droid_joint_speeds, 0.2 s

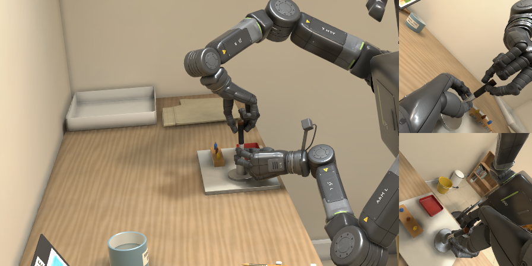R joints 130 11 -125 71 -37 110 25, 470 -119 154, 0 0 -100, -93 -38 0, 16, tips 15 31 124, 24 63 125, 6 62 125, -10 40 66, -21 39 60. L joints 43 13 -74 118 -38 -71 152, 467 -115 82, 55 -83 -9, -83 -55 0, 6, tips 16 -35 124, 25 -56 126, 7 -57 126, -10 -43 56, -22 -42 51. Torso joints 183. Base. Camera 558 1551 741, 1 -94 -34, -100 1 -6

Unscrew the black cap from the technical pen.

[-0.01, 0.02, -0.01, -0.03, 0.09, -0.02, 0.16, 0.92, 0.000, 0.007, 0.003, 0.000, -0.013, 0.000, 0.000, -0.011, 0.001, 0.000, 0.000, 0.000, 0.000, 0.000, 0.000, 0.00, 0.00, 0.00, 0.00, 0.00, 0.00, 0.00, 1.00, 0.000, 0.000, 0.000, 0.000, 0.000, 0.000, 0.000, 0.000, 0.000, 0.000, 0.000, 0.000, 0.000, 0.000, 0.000, 0.000, 0.000, 0.000, 0.00]
